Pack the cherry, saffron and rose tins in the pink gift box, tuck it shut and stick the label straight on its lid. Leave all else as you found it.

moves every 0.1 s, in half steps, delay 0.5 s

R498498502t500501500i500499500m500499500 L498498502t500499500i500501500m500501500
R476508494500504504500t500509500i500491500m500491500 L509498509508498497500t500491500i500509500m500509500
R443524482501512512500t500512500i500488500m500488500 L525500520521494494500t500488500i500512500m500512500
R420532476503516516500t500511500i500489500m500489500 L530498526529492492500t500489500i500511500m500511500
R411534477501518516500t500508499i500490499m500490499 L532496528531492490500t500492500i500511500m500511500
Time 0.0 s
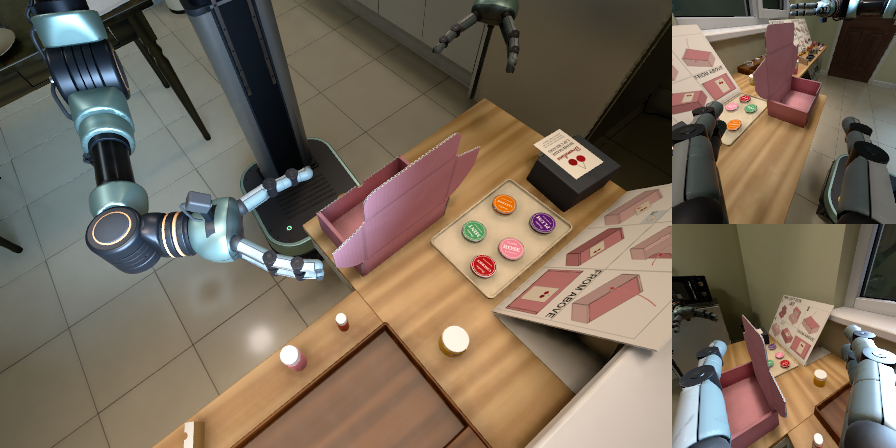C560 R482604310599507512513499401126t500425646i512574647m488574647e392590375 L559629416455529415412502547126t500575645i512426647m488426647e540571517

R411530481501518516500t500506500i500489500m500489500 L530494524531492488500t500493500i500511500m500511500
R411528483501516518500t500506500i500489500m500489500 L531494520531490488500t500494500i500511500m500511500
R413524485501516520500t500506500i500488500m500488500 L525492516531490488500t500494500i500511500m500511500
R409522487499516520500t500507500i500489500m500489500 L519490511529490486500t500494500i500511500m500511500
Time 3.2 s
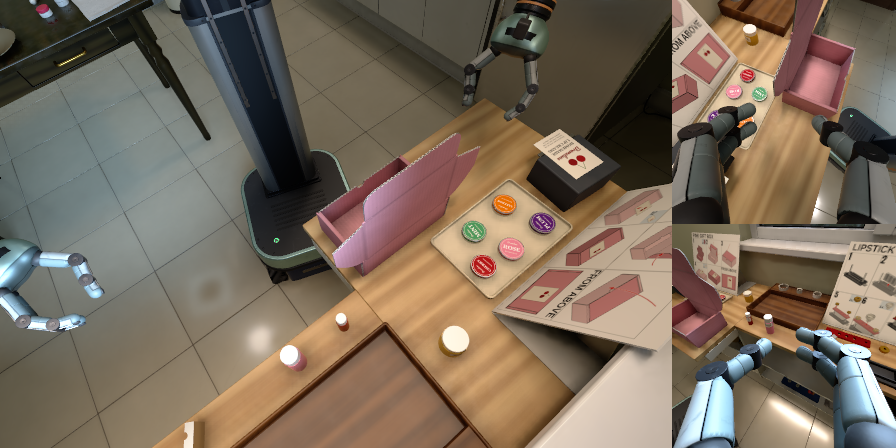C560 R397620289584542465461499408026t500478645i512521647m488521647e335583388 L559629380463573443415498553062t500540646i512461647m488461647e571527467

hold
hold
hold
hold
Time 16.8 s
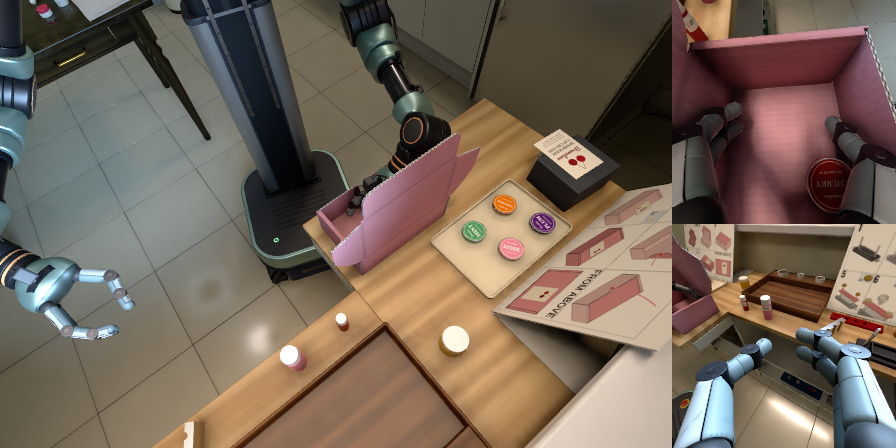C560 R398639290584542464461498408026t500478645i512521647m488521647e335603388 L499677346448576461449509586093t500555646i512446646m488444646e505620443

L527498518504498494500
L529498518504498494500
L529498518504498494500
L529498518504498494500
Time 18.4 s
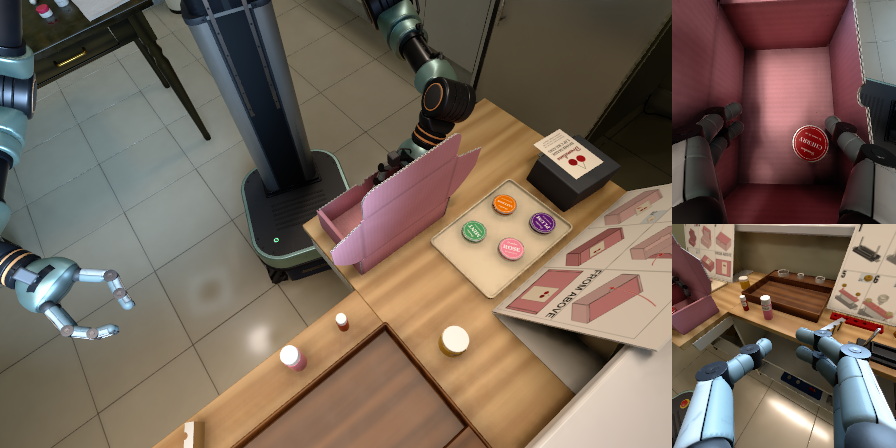C560 R398639290584542464461498408026t500478645i512521647m488521647e335603388 L514670356457583464446508584092t500555646i512446646m488446646e516617453

L564470551498476502500t500493500i500505500m500505500
L576486558496468502500t500496500i500505500m500505500
L580494558496466502500t500496500
L580496554496464502500t500503500i500504500m500504500
L581498548496464502500t500498499i500501500m500502500
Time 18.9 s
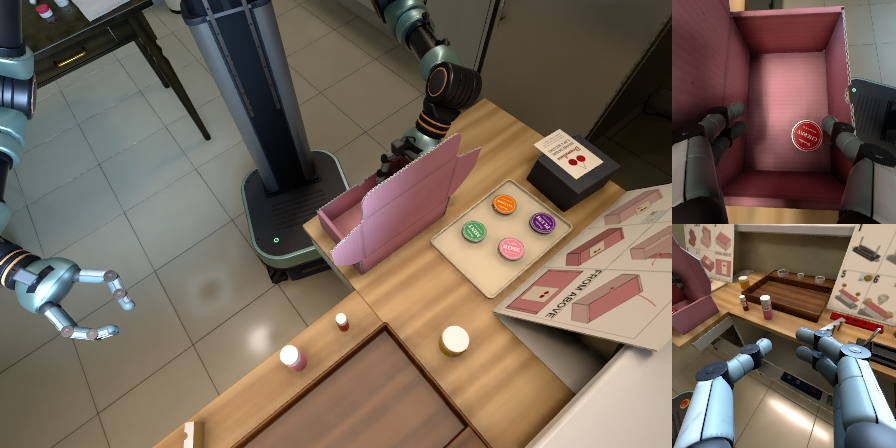C560 R398639290584542464462498408026t500478645i512521647m488521647e335603388 L517662358458583463444508582081t500550646i512452646m488452646e522615457

L574500536494464502500t500496499i500503500m500503500
L569504521494464500500t500489499i500506500m500506500
L564506509496464500500t500499500i500499500m500499500
L560510497496464500500i500498500m500498500
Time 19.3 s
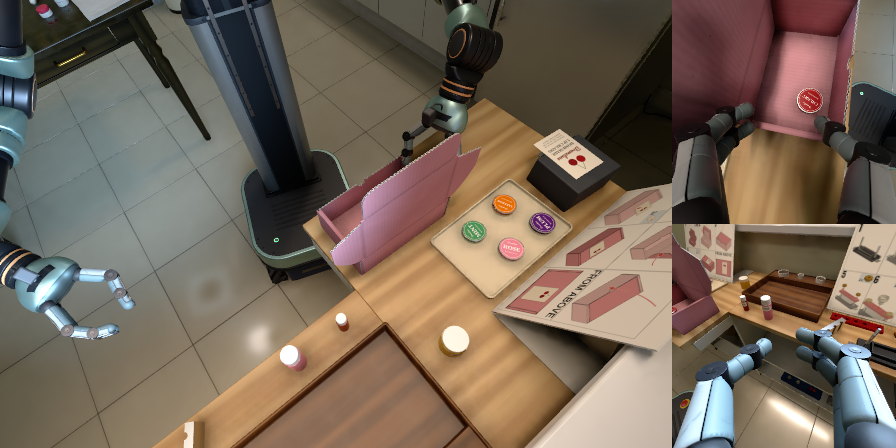C560 R398639290584542464462498408026t500478645i512521647m488521647e335603388 L533658370467582454427509568066t500542646i512460646m488459646e542598475

L555514482496464500500
L550516472496466500500
L547518461498466500500
L543518455498464500500
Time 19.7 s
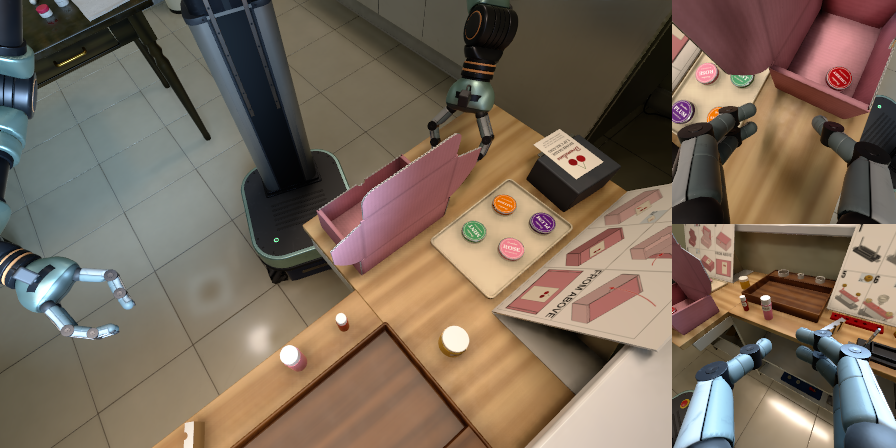C560 R398639290584542464462498408026t500478645i512521647m488521647e335603388 L550658377480580444411510545059t500538645i512463646m488463647e556577482

L539518455496464500500
L537518459496468500500
L524510474498480498500
L511502489
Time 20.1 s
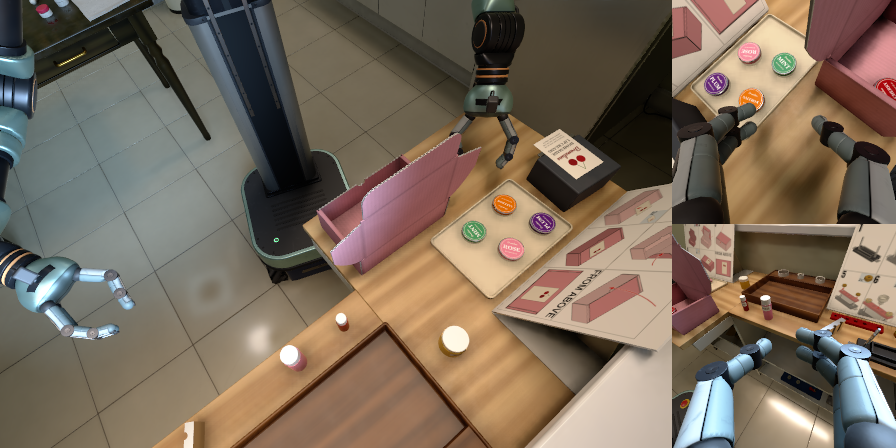C560 R398639290584542464461498408026t500478645i512521647m488521647e335603388 L562661374494579439403510523061t500540645i512462646m488461647e553582481

L502498498
L500498502500498500500
hold
hold
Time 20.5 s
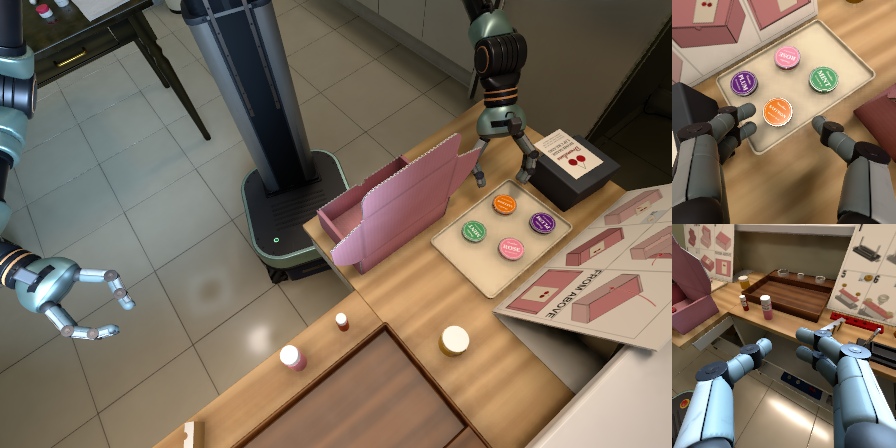C560 R398639290583542464461498408026t500478645i512521647m488521647e335603388 L573666364511577437401510494062t500540645i512461646m488461647e544597473

L502520494
L503542484
L501546482
L501536486
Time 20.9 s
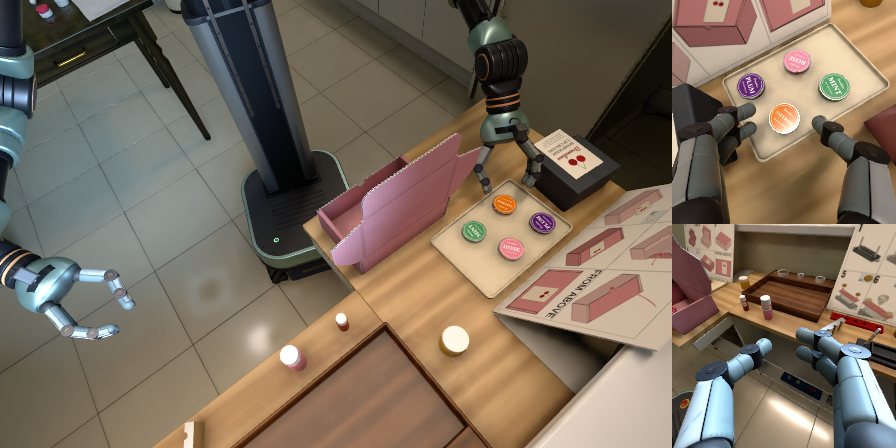C560 R398639290584542464461498408026t500478645i512521647m488521647e335603388 L574666362514577438401511491062t500540645i512461646m488461647e543599471

L503528490
L503520492
L500510496
hold
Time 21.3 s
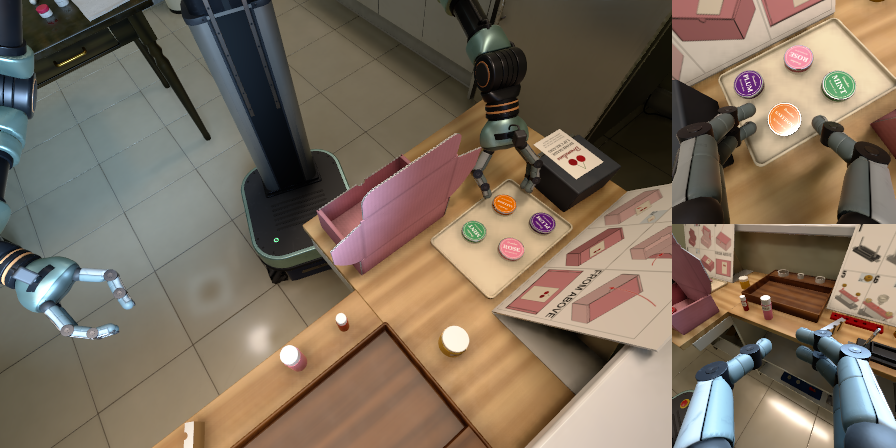C560 R398639290583542464461498408026t500478645i512521647m488521647e335603388 L575671360514577438401510490062t500540645i512461646m488461647e539603468

hold
Lt500496500i500504500m500504500
Lt500488500i500512500m500512500
Lt500496500i500503500m500503500
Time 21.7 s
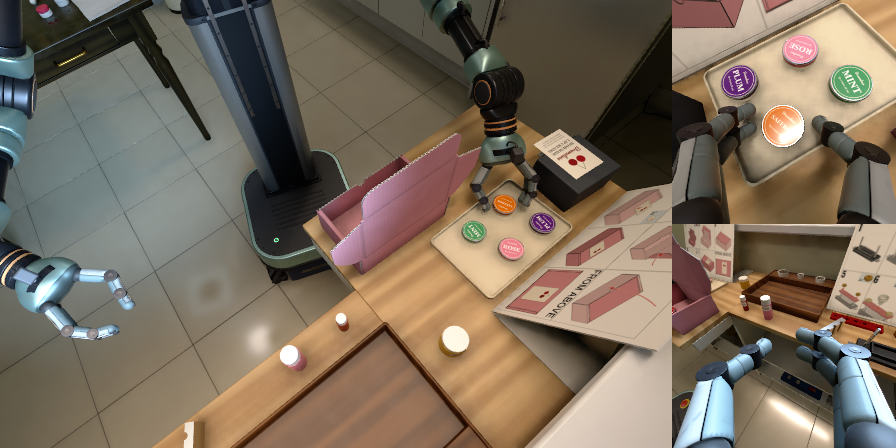C560 R398639290584542464461498408026t500478645i512521647m488521647e335603388 L575678357514577438401510490062t500540645i512461646m488461647e535607462

Lt500492499i500506499m500506499
Lt500487497i500510498m500510498
Lt500486497i500511498m500511498
L500496502i500509499m500512498
L500478504t500489497i500506499m500515497
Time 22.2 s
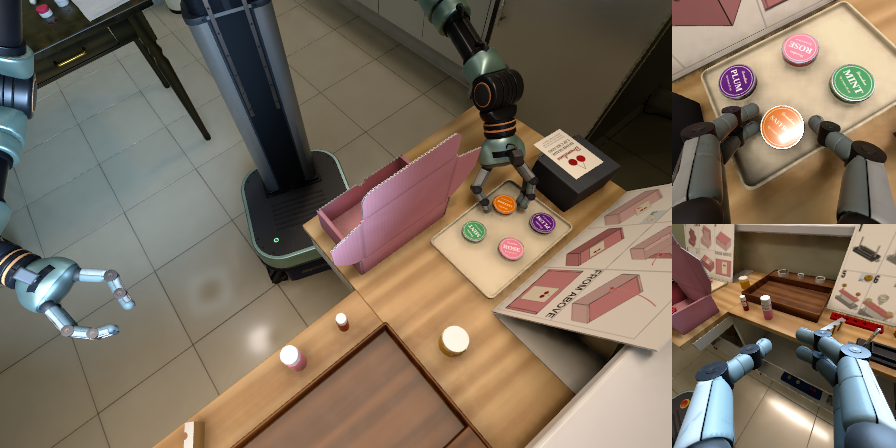C560 R398639290584542464461498408026t500478645i512521647m488521647e335603388 L575678357514577438401510490049t500534645i512467647m488467647e535608462

L500458506t500489498m500516497
L497450508
L498454506i500502500m500517497
L498468504
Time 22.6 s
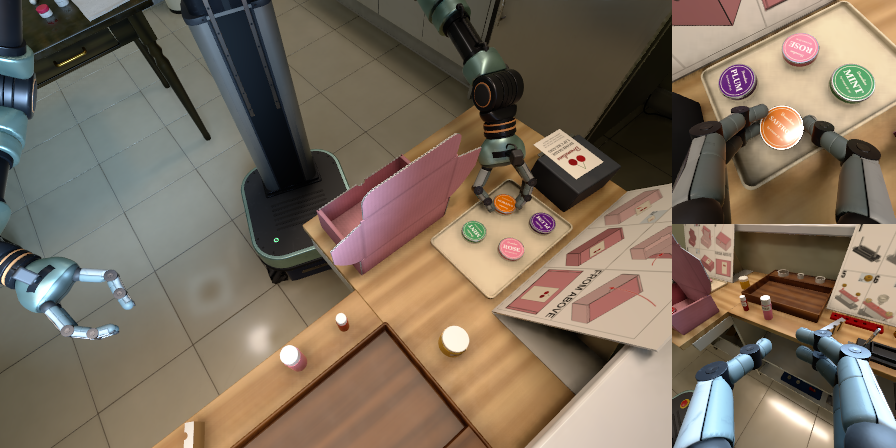C560 R398639290584542464461498408026t500478645i512521647m488521647e335603388 L575678357514577438401510490039t500528644i512477645m488467646e535608462

L500484502t500490497m500514497
Lt500491498i500499501m500513498
Lt500493498i500498501m500512498
Lt500494499i500497501m500511498
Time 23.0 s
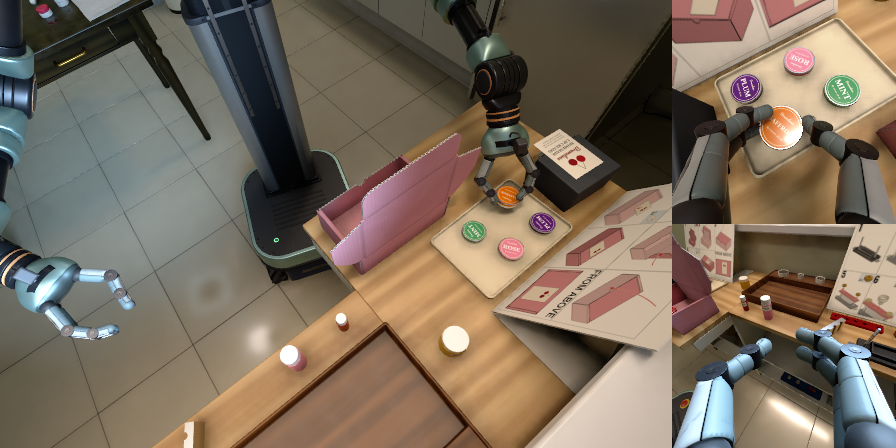C560 R398639290584542464462498408026t500478645i512521647m488521647e335603388 L575670358515577438401511490037t500528645i512481644m488467647e538605466

Lt500495499i500497500m500511498
L496496506500504500500t500496499i500497500m500510498
L478488520500516500500m500511498
L459478537500528500500t500493498i500499500m500513497
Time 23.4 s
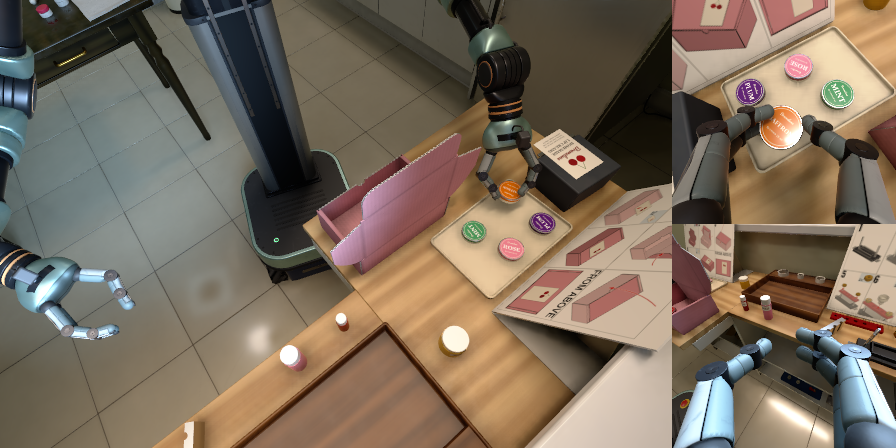C560 R398639290584542464461498408026t500478645i512521647m488521647e335603388 L575667358514577438401510490037t500528645i512481645m488467647e541602467

L453474545500534500500t500489497i500503499m500515497
L450476546500534500500t500488497i500504499m500515497
L451476542502534500500t500488497i500504499m500516497
L447476538502536500500
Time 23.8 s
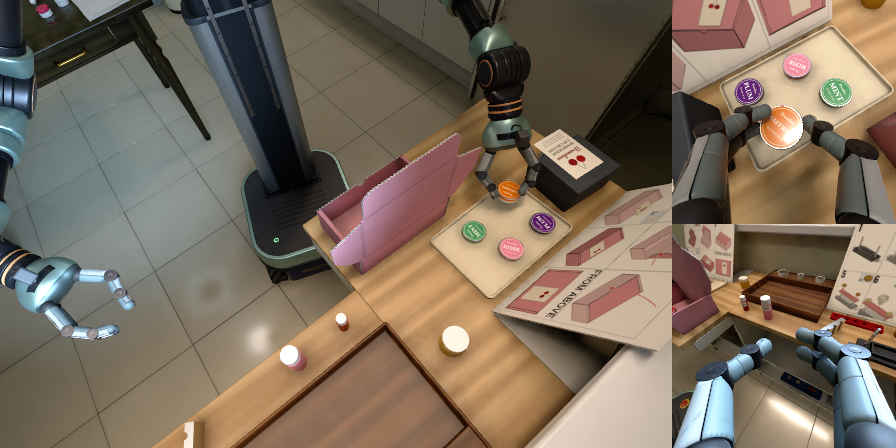C560 R398639290584542464461498408026t500478645i512521647m488521647e335603388 L574667359513577438401510493039t500529645i512478645m488467647e541602468

L444480528502534500500t500490497i500501500m500514497
L441482518500532500500t500491498i500499501m500513498
L437484505500530500500t500493499i500498501
L432488495502528500500i500498501m500512498
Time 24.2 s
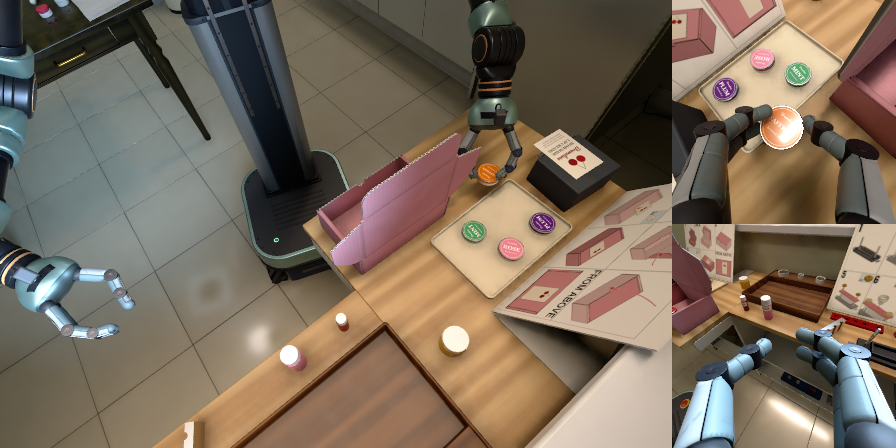C560 R398639290584542464462498408026t500478645i512521647m488521647e335603388 L563662369498577437402511517037t500528645i512480644m488468647e548591478

L427492479502528502500t500494499i500498501m500511498
L424494468502526502500t500495499i500497501m500510498
L419496456500524500500t500496499i500496500m500509498
L418498450500524500500t500497499i500496500m500508498
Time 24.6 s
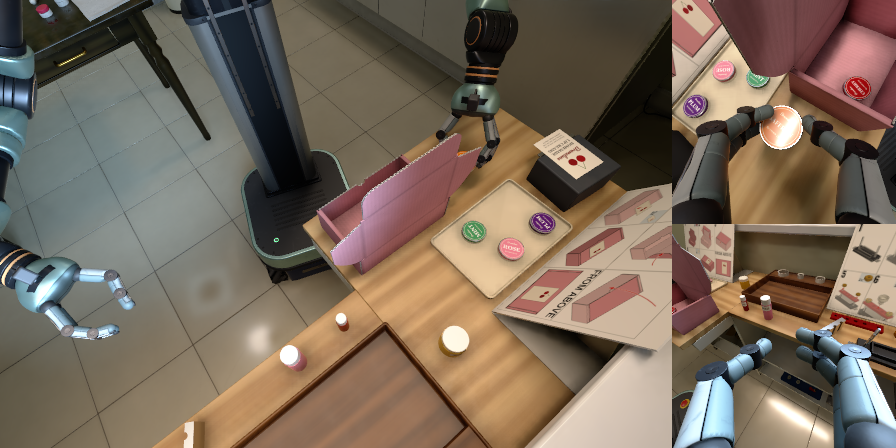C560 R398639290584542464461498408026t500478645i512521647m488521647e335603388 L551658374483578440409511541037t500528645i512481645m488467647e554581482

L418500448502522500500t500497499
L420504448502522498500t500494498i500501500m500510498
L429514453500518500500t500489497i500505499m500513497
L441526461500514500500t500486496i500507498m500515497
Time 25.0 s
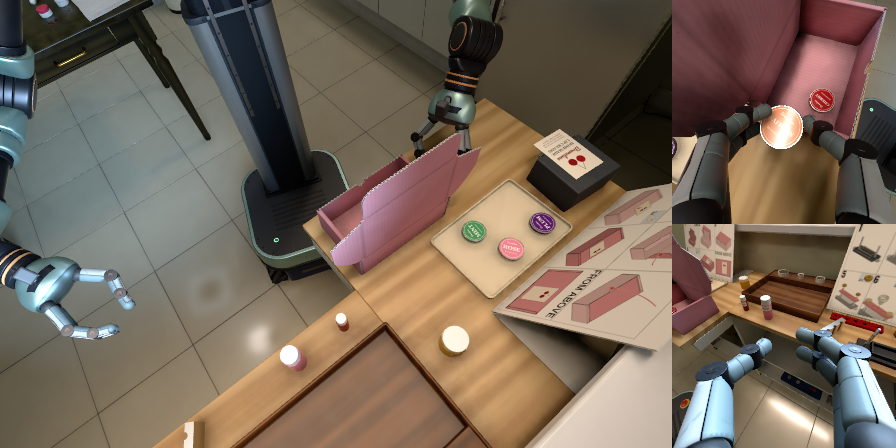C560 R398639290583542464461498408026t500478645i512521647m488521647e335603388 L534657368471579446419510558039t500529646i512478646m488468647e545593479

L458544473500510500500
L473558482t500488497
L487564489t500489497i500500501m500514497
L492560493500500500500t500491498i500499501
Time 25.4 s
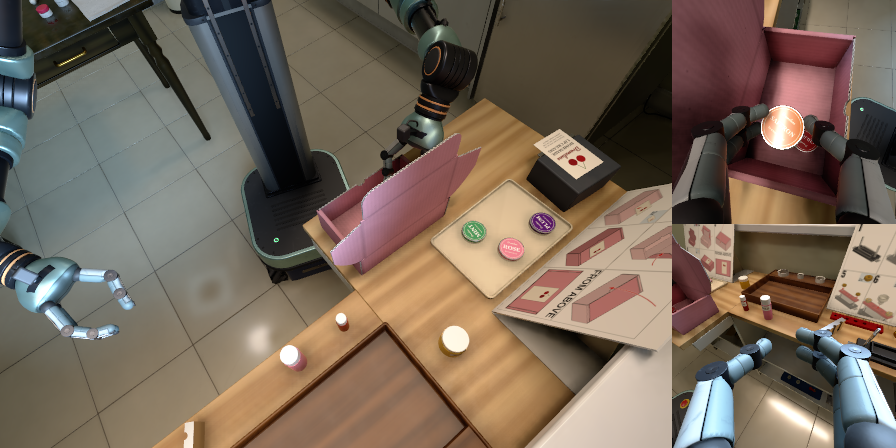C560 R398639290583542464461498408026t500478645i512521647m488521647e335603388 L516658357462579452430510571040t500530645i512476646m488468647e524613465

L496546498t500492498i500498501m500513497
L498530500t500494499m500510498
L500516502t500498500i500499500m500503500
Lt500501500m500499500
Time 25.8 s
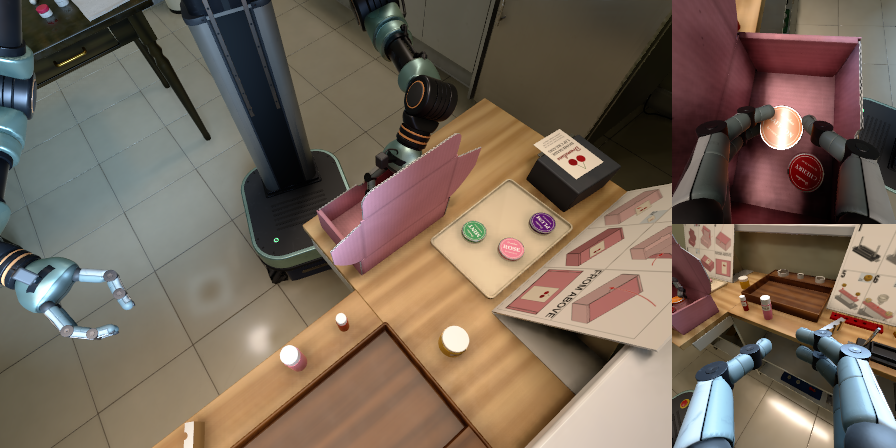C560 R398639290584542464461498408026t500478645i512521647m488521647e335603388 L508669351459579454435510575036t500528645i512482644m488468647e510619455

Lt500502500i500499500m500498500
L502498502t500503500i500497500m500497500
Lt500504500i500495500m500496500
Lt500506500i500486501m500494500
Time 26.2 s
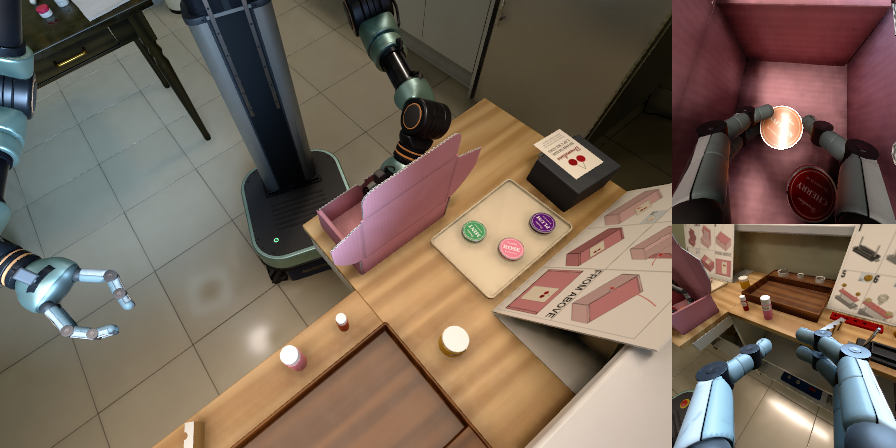C560 R398639290584542464461498408026t500478645i512521647m488521647e335603388 L507678350459579454435510575037t500528645i512481645m488468647e506620452

Li500487502m500498500
Lt500504500i500489501m500501499
hold
Li500497500
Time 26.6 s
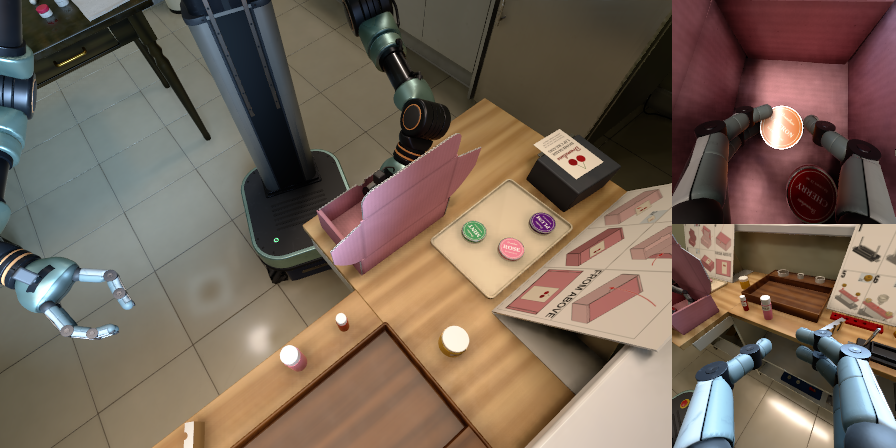C560 R398639290584542464461498408026t500478645i512521647m488521647e335603388 L507678350459579454435510575042t500531645i512479645m488465647e506620452

hold
hold
L506456506t500503500i500497500m500497500
L511416513
